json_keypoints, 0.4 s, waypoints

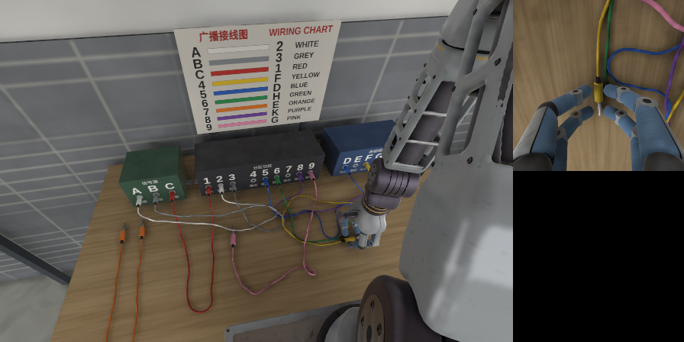R 519 -155 22, -1 1 -100, 100 3 -1, 16, tips 18 -17 146, 18 16 146, -18 15 146, -18 -16 146. Base. Head -10 47. Camera 251 176 637, 68 -12 -73, -17 -99 0
{"arm": {"points": [520.0, -156.0, 142.1, 500.7, -155.5, 22.3, 537.2, -154.3, 22.0], "thumb": [18.4, -16.9, 146.5], "index": [18.4, 15.6, 145.9], "middle": [-18.4, 15.3, 145.9], "ring": [-18.4, -15.6, 146.0]}, "base": [0.0, 0.0, 0.000], "head": [-0.171, 0.816]}

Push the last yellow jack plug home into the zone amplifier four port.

{"arm": {"points": [519.4, -166.5, 132.3, 499.2, -167.1, 12.3, 539.4, -165.7, 12.3], "thumb": [18.4, -18.6, 146.8], "index": [18.4, 18.4, 146.6], "middle": [-18.4, 17.5, 146.7], "ring": [-18.4, -18.9, 147.0]}, "base": [0.0, 0.1, 0.000]}
